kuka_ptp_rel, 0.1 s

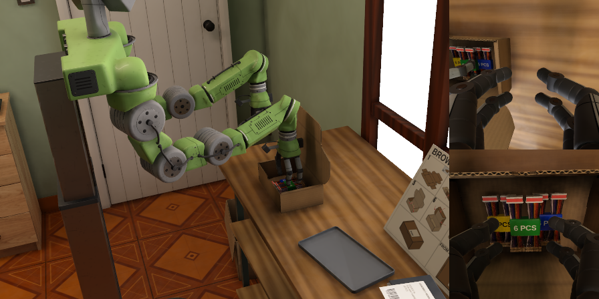R joints -22 20 52 28 43 -125 -24, 579 0 846, 0 0 -100, 2 100 0, 60, tips 18 -38 146, 18 38 146, -18 38 146, -18 -38 146. L joints 5 4 79 29 74 -149 -31, 558 190 940, -1 -21 -98, 3 98 -21, 30, tips 19 23 146, 18 -23 147, -18 -23 147, -18 23 146. Torso joints 672. Base. Camera -29 -1564 1842, 21 86 -46, 96 -28 -8

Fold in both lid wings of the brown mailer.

R: PTP_REL {A1 0.02, A2 0.13, A3 0.86, A4 -0.40, A5 0.57, A6 -0.94, A7 0.56}
R: GRIP(60.9)
L: PTP_REL {A1 -0.04, A2 0.03, A3 -0.01, A4 0.19, A5 0.22, A6 -0.24, A7 -0.75}
